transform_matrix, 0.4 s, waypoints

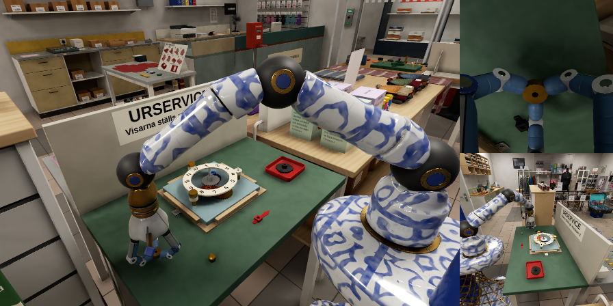R 456 421 17, 0 1 -100, 83 55 1, 19, tips 0 -19 131, 14 8 131, -15 8 131. Base. Camera 11 580 549, 63 -60 -49, -70 -72 -2
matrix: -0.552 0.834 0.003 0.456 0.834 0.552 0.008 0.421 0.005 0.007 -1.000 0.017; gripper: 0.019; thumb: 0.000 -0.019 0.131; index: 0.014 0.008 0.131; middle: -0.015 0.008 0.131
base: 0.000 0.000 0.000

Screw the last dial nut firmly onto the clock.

matrix: -0.945 0.328 0.000 0.472 0.328 0.945 0.012 0.345 0.004 0.011 -1.000 0.072; gripper: 0.005; thumb: 0.000 -0.012 0.127; index: 0.003 0.002 0.123; middle: -0.004 0.002 0.124
